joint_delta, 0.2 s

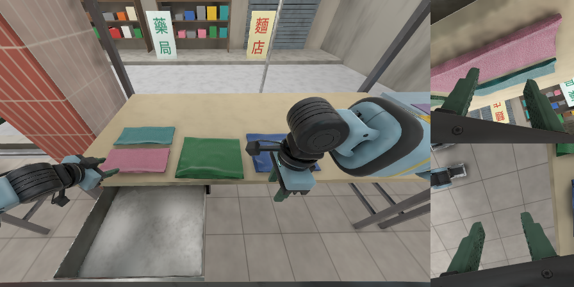R joints 107 43 -74 128 90 -102 -5, 384 -161 962, 1 0 -100, 100 -1 1, 46. L joints 65 82 -58 121 37 -42 22, 520 398 874, 72 -6 -69, 45 80 40, 56. Torso joints 409. Base. Head 0 45. Camera 194 0 1317, 71 0 -71, 0 -100 0

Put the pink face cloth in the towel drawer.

R501500501500501500500500 L571451486458611413457500 E499500
